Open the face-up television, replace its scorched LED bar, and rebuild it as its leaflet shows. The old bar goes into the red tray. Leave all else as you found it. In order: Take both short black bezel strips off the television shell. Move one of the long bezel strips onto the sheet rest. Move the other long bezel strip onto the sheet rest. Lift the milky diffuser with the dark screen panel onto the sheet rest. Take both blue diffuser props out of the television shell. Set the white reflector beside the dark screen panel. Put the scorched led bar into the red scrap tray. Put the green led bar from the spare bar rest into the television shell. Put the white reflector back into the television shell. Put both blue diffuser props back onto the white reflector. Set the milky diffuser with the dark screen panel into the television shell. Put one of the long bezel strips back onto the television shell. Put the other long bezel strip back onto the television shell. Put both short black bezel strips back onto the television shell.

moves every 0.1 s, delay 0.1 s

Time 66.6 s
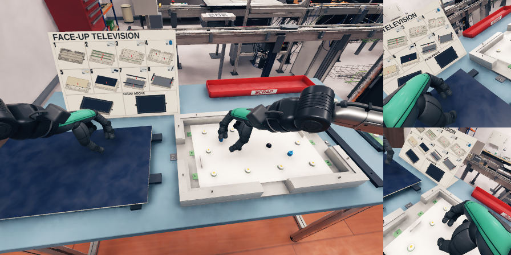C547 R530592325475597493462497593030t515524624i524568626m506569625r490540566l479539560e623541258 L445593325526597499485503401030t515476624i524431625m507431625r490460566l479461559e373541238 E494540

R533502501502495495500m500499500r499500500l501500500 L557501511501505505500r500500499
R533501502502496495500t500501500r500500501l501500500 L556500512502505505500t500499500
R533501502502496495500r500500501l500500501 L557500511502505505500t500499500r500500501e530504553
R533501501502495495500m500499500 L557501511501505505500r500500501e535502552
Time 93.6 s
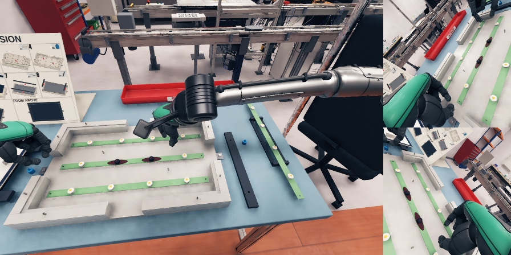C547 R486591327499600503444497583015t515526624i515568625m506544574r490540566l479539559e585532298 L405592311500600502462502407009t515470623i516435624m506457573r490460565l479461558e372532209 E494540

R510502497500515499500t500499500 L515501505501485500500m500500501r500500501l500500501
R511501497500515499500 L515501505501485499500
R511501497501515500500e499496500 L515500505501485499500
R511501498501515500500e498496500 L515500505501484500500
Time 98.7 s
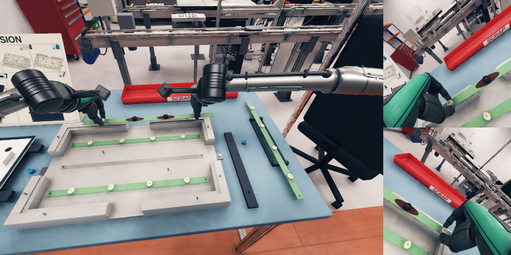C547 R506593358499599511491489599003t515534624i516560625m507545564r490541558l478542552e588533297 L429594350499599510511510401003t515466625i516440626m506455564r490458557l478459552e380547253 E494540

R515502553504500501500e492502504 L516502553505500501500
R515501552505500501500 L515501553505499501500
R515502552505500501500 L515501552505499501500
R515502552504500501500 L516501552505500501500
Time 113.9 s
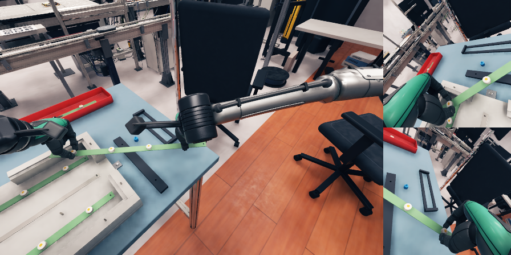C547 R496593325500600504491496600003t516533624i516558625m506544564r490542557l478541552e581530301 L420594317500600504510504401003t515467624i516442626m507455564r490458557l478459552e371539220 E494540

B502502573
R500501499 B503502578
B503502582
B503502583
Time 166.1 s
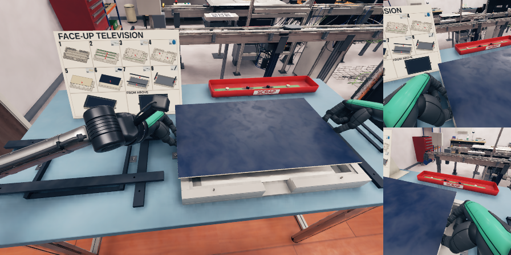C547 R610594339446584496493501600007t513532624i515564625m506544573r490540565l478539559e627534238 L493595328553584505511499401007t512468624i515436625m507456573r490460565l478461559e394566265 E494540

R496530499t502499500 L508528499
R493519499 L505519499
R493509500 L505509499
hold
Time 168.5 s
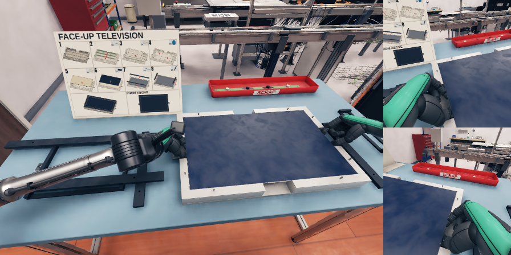C547 R611607338446584495492501600007t513532624i515564625m506543573r490540565l478539559e627536241 L495608327553584505512499401007t513467624i515435625m507456573r490460565l478461559e395571262 E494540

R493501500 L505499500
L505499500
L505499500500501499500
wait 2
R497501500500499500500r500501499 L502499499l501500499
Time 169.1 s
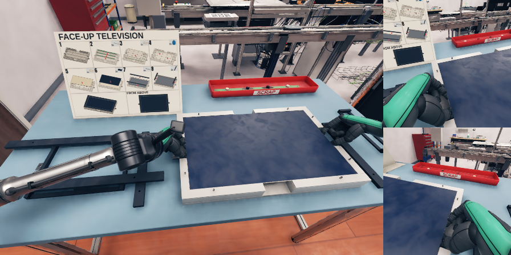C547 R611607338446584494492502600007t513532624i515564625m506543573r490540565l478539559e627537241 L495608327554584505512498401007t512468624i515436625m507456573r490460565l478461559e396572262 E494540

R501501501t502499500 L499500499500501500500t503501500i501500500
R504501501t502498500i500501500m500500501r500500501 L496500499t502503500i500499500m500500501r500500501l500500501
R506500501500500500500t501497500i500502500m500500502l501500501 L494500499500500500500t502504500i500498500
R507495500 L493496499
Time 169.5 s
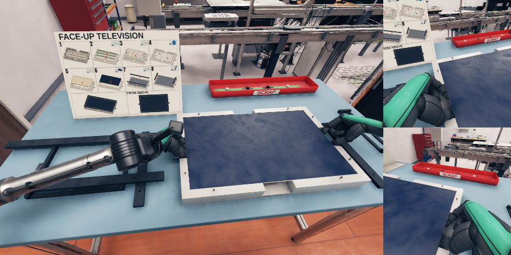C547 R612607339446584494491502600007t514531624i515563625m506543573r490541564l478539559e627537242 L494608327554584505511498401007t514468624i516436625m507456573r490460565l479461558e395571262 E494540

R506490500r500500501 L494491499t500504501m500500501
R503481500 L496482500t500504501
R501475500 L499475500t500501500e498487507
R500472500 L500472500e499486509
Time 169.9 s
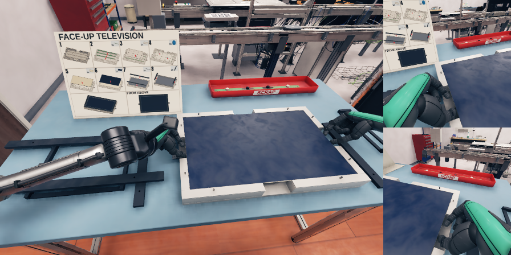C547 R614601339446584494492502600011t515529624i515565625m506543575r490540566l479539560e627536240 L492602327554584505511499401013t515473625i515434625m507456574r490460566l478461559e393568262 E494540

R501475500 L500475500e499488508
R500484500 L500485500
hold
L500500500
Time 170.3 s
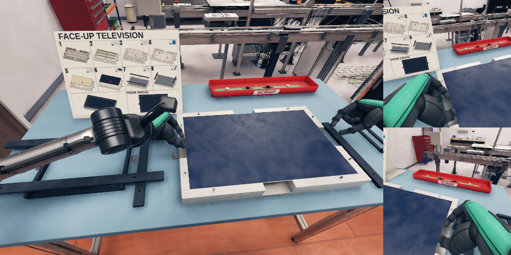C547 R614592339446584494492502600011t515529624i515565625m506543575r490540566l479539560e627534238 L492593327554584505512498401012t515472624i515434625m507456574r490460566l478461559e392565264 E494540

hold
hold
hold
R500501499
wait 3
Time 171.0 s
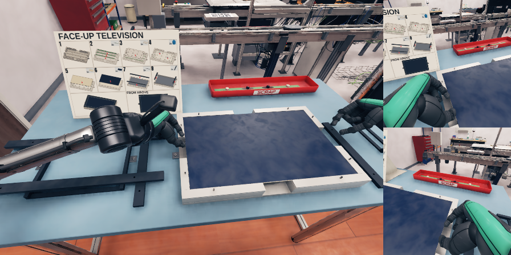C547 R614592339446584494492502600011t515529624i515565625m506543575r490540566l479539560e627534238 L492593327554584505511498401012t515472624i515434625m507456574r490460566l478461559e392565264 E494540

Lt500501501i500498501
Lt499509502i500488502m499500510
Lt499523502i502475502m498487533
Lt500533499i506467499m497464547
Lt501531497i505474498m498442539
Li507484497m501455519
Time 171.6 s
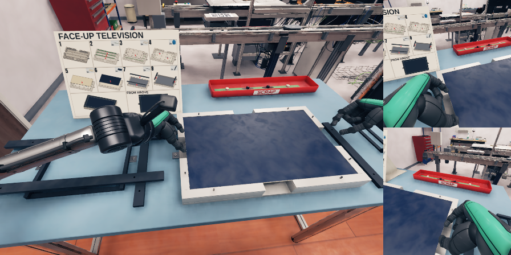C547 R614592339446584494492502600011t515529624i515565625m506543575r490540566l479539560e627534238 L492593327554584505511498401062t514498626i519405627m504436615r490460566l478461559e392565264 E494540

Li504493498m502472503
Lm502487499
Lm501492500
hold
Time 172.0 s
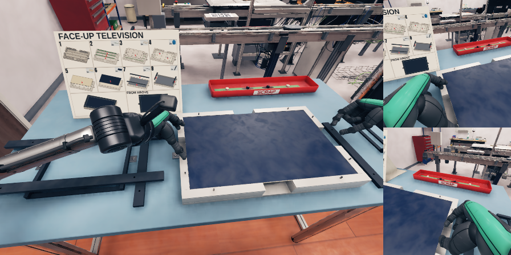C547 R614592339446584494492502600011t515529624i515565625m506543575r490540566l479539560e627534238 L492593327554584505511498401096t515512623i524396625m506396625r490460566l478461559e392565264 E494540

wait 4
Rt500499500i500502500
Rt500491502i500511502m499501509
Rt500477503i501524502m498510530
Rt501467500i504532500m498536546
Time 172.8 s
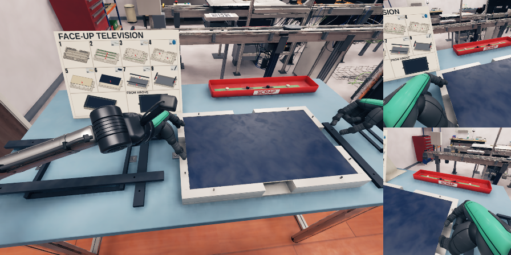C547 R614592339446584494492502600018t514524625i515571627m506543579r490540566l479539560e627534238 L492593327554584505511498401096t515512623i524396625m506393625r490460566l478461559e392565264 E494540

Rt501468497i507529497m498558540
Ri506519497m501546522
Ri505509498m502529504
Rt500496499m502513499
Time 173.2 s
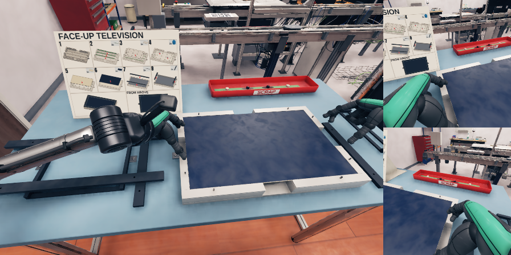C547 R614592339446584494492502600096t515490624i522605624m505596626r490540566l479539560e627534238 L492593327554584505511498401096t515512623i524396625m506393625r490460566l478461559e392565264 E494540

hold
Rm501505500
hold
hold
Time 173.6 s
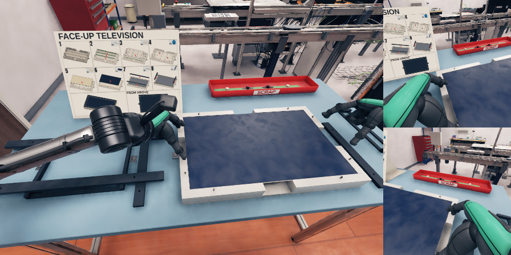C547 R614592339446584494492502600096t515488623i524606624m507607625r490540566l479539560e627534238 L492593327554584505511498401096t515512623i524396625m506393625r490460566l478461559e392565264 E494540

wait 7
R485501500501500498500t500503501i500497501m500497500 L487501501500499502500t500493501i500502500m500503500
R468501500501500496500t500508501i500492501m500491500 L472501502500499504500t500487501i500508500m500509500
R453500500501500495500t500511501i500489501m500488500e501498493 L459501502500500505500t500484501i500511500m500512500
R447499501501500494500t500511500i500488500m500488500e501501495 L453500501500501506500t500487500m500512500
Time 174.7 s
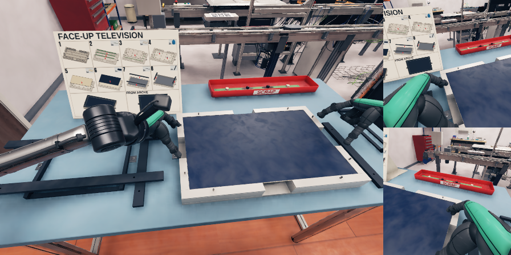C547 R608593339448585495492501600096t515491624i524603625m507604625r490540566l479539560e627533237 L487593327552586505513499401092t515506624i523400626m506396625r490460566l478461559e389563261 E494540

R443500502501500494500t500512500i500489500m500488500 L450500502499500506500t499487500i500509499m500512500
R442501502501500494500t500513500i500488500m500488500 L449501502499500506500t499486500i500512500m500512500
R442501501501500494500t500514500i500488500m500488500 L449502503499500507500t500491500i500513500m500512500
R443500502501500493500t500513500i500488500m500488500 L450501503500501507500t500494500i500513500m500512500
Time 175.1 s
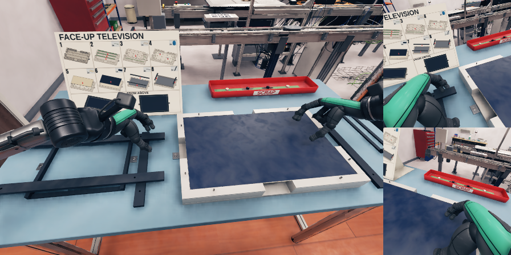C547 R583593340456590496492501600063t515508624i524585626m507586625r490540566l479539560e627534239 L464593328543590505512499401056t515486624i523416625m506414625r490460566l478461559e378554247 E494540

R443501502501500493500t500506500i500493500m500492500 L450500503500501507500t500497500i500505500m500511500
R443501502501500494500t499500500i500500499m499500500r500500499 L449500502499500507500i500505500m500505500
R443500501501500494500t500499500i500498500m500498500r499500500 L449501502499500506500t500498500i500503500m500504500
R443500502501500494500t500503500i500496500m500496500r499500500 L450501502499500506500t500501500i501500500m500501500
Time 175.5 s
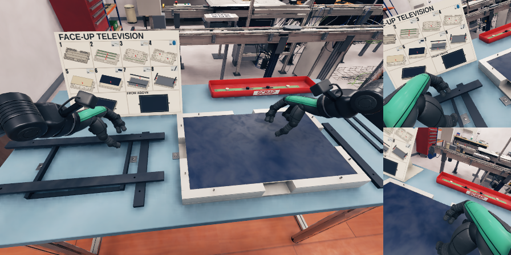C547 R559593341465594497492500600048t515515624i524578625m506578625r490540566l479539560e625539250 L442593329534594504512500401042t515482624i523425625m506425625r490460566l478461559e373547236 E494540

R443500502502500493500r500500501 L450501503500500507500t501500500i501500500m500502500l501500499
R443501502502500493500t500505500 L450500503500500507500t500499500i500501500l501500500
R443501502501500493500t500501500r500500499e474513548 L449501503499500506500i500501500
R443501502501500494500t500501500l500500499e468510549 L450501502499500506500r500500499l500500499
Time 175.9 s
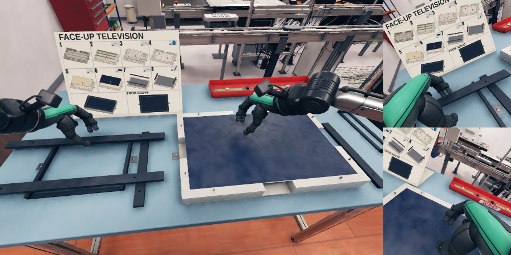C547 R539593342473596498491499600040t515519624i524573625m506573625r490540566l479539560e620544264 L423593330526596504512501401041t515482624i524426625m506427625r490460566l479461559e372543230 E494540

R443500502501500494500r500500499l500499500 L450501503500500507500t500498500i500501500r500500501l500500501
R443501501501500493500t500501500i500499500m500499500l500500499 L449501502500500507500r499500500l500499500
R442500501501500493500i501500500m500499500r500500501l500500501 L449501503500500506500
R442501502501500494500i501500500m500500501e447503540 L450501503500500506500l500500501
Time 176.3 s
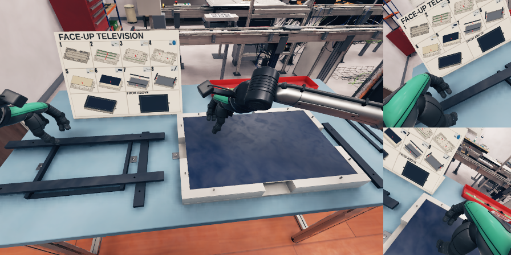C547 R515593343482598499491499600039t515519624i524573625m506573625r490540565l479539559e605549284 L402593331517598503511501401038t515480624i524427625m506427625r490460566l479461560e371539225 E494540

R443501502501500494500i500501500m500501500 L450501502500500507500l500501500
R443501502502500494500 L450500502500500507500
R443501501502500493500 L450500502500500507500r501500500
R444503501502500493500e438495518 L451503503499500506500
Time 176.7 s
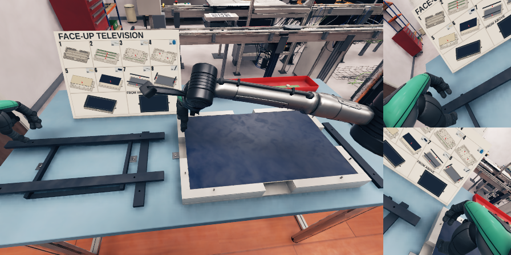C547 R489592344493600501492499600039t515520624i524573625m506573625r490540566l478539560e575550301 L377592332507600503511502401037t515480624i524427625m506427625r490460566l478461559e371538223 E494540

R451513501501500495500 L457513502499500505500
R462524501501499496500 L467524502500500504500
R480530500 L483530501
R494528500 L495528500
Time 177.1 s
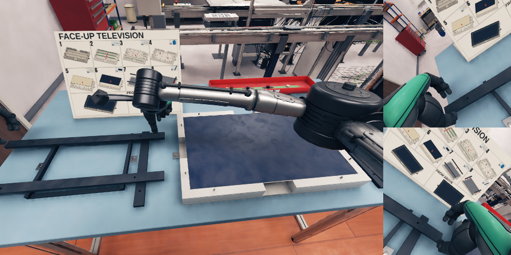C547 R471599345501600502491499600039t515520624i524573625m506574625r490540566l478539560e557552303 L361599333500600502511502401037t515480624i524427625m506427625r491460566l479461559e372541226 E494540

R501519500 L501518499500500501500
hold
R500502500
hold
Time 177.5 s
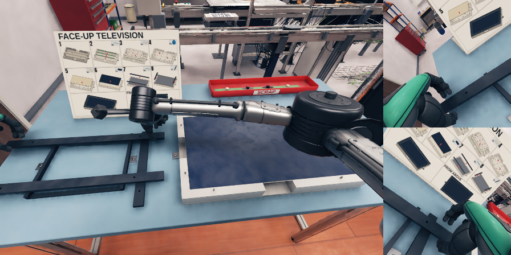C547 R470605345500600502491498600039t515520624i524573625m506574625r490540566l478539560e556554303 L360604333499600502511502401037t515480624i524427625m506427625r491460566l479461559e371542226 E494540

R501502500 L499502500
R501505500500501500500 L500505502
R500508500 L500508504500501500500
R500509500500501500500 L500509504
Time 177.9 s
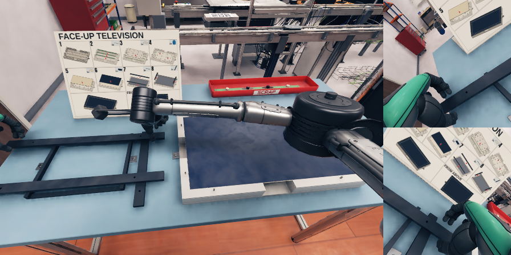C547 R470605345500600502491498600039t515520624i524573625m506574625r490540566l478539560e557555303 L360605333499600502511502401037t515480624i524427625m506427625r491460566l479461559e372542226 E494540

R500508500 L499508502
hold
L500502500
R500501500 L500501500
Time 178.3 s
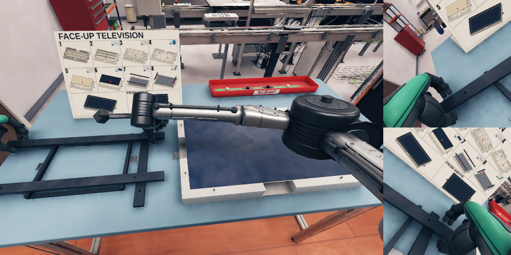C547 R470608345501600502492498600039t515520624i524573625m506574625r490540566l478539560e556556302 L360608334499600502510502401037t515480624i524427625m506427625r491460566l479461559e372543228 E494540

Rt500505500i500495500m500495500 Lt500495500i500505500m500505500
hold
Rt500505500i500495500m500495500 Lt500495500i500505500m500505500
Rt500504500i500495500m500495500 Lt500496500i500505500m500505500
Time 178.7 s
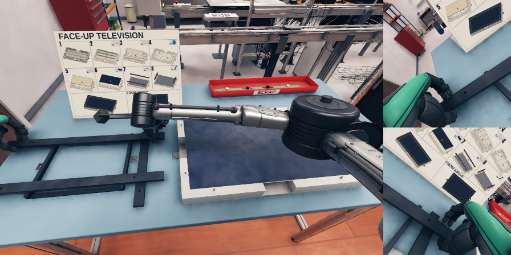C547 R470608345500600502492498600029t515525624i524569625m506569625r490540566l478539560e556556302 L360608334499600502510502401028t515475624i524432625m506432625r491460566l479461559e372543228 E494540

Rt500504500i500495500m500495500 Lt500496500i500505500m500505500
Rt500504500i500495500m500495500 Lt500496500i500505500m500505500
Rt499500500i500495500m500495500 Lt500499500i500501500m500501500
Rt500506499i500498499m500498499r500500499l501500499 Lt500493498i499503499m500503498r500500499
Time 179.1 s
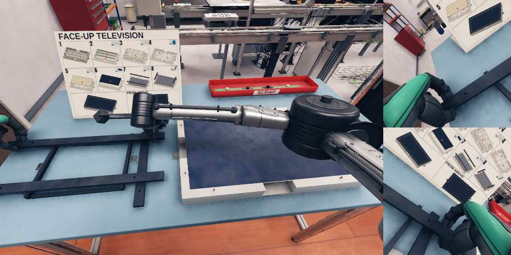C547 R470608345500600502492498600024t515525625i524564626m506564626r490540566l478539560e556556302 L360608334499600502510502401024t515474625i524435626m506435626r491460566l479461559e372543228 E494540

Rt501513496i499495498m500496497r500500497l501500497 Lt501486496i499505498m500505497r500500497l501499498
Rt502520494i499494497m499494496 Lt501482495i499508498m500508497
Rt501518495r500500497 Li499508498r500500497l501499497
Ri499491498m499491498r500500497l501500497 Lm500508497r500500497
Li499509497m500509497l500500498
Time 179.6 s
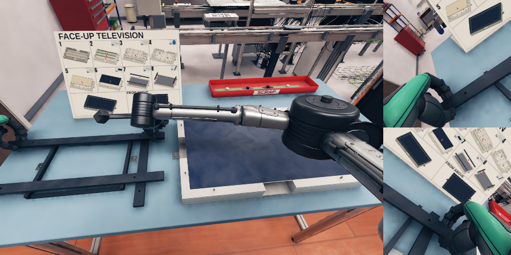C547 R470608345500600502492498600021t515529624i524565625m506565625r490540563l479539557e556556302 L360608334499600502510502401021t515472624i524436625m506436625r491460563l479460557e372543228 E494540

Rr500500497 Lr499500497l500500498
Rr500500497l500500498
R500497500 L500497500t501483495m499508497r500500497l500500498
R500490500m500492496r500501497l500500498e501491502 L500490500
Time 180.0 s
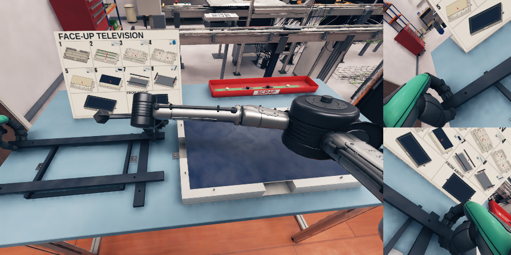C547 R470608345500600502492498600021t515528624i524564625m506564626r490540560l479539554e556556302 L360608334499600502510502401021t515472624i524436625m507436625r490460560l479460554e372543228 E494540

R503479501e504486503 L503478500r500499498l500499498
R508468501e509483503 L508468501
R521468504r500501499l500501499e520484502 L521468504
R538478508e535488499 L537478508t502483495r500499499l500499499
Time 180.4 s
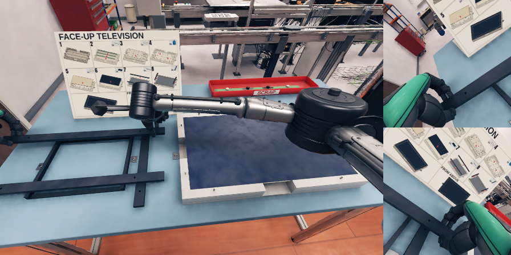C547 R471600345500600502492498600021t515528624i524564625m506564625r490540558l479539553e558552303 L362600335499600502510502401021t515472624i524436625m506436625r490459558l478459553e372542227 E494540

R550490512e545494495 L549490511
R554497513m500492497r499501499l500501499e548496490 L554497512e502503514
R554500512e547496487 L554500512t501483495i498508498r499499499l500500499e503503517
R554501512e545496484 L553499512
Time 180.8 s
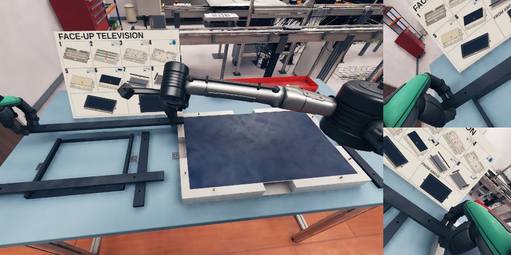C547 R489594349500600502492498600021t515528624i524564625m506564625r490541557l478541552e574549301 L380594339500600502510502401021t516472624i524436625m506436625r490458557l478458552e372542230 E494540

R554502511r500502499e543497481 L554502511500499500500
R554501512e541495479 L554501512
R555501512e538494477 L554501512
R555501513e535494476 L554501512
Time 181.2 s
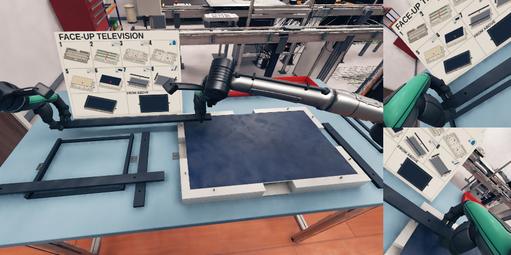C547 R514594355500600502492498600021t516528624i524564625m507564625r490543556l478541551e596547291 L405594345500600502511502401021t515472624i523436625m506436625r489458556l478459551e375547243 E494540

R554500513e532494475 L554500512
R554501512e529494475 L553501511
R554501512e526494475 L554501511
R554501512e523494475 L554501512
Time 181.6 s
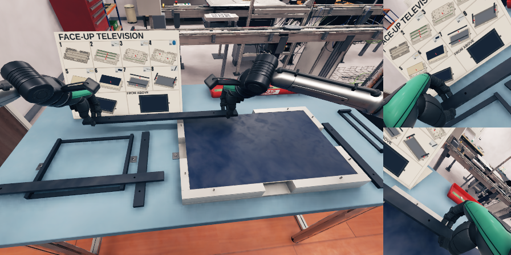C547 R537594360500600502492498600021t516528624i524564625m507564625r490543556l478541551e609545281 L428594350500600502510502401021t515472624i523436625m506436625r489458556l478459551e382551257 E494540

R554501512500499500500e520494476 L554501512
R554501512e518494477 L554500512
R555501513e514495481 L554501511
R554501513e512495483 L554501512
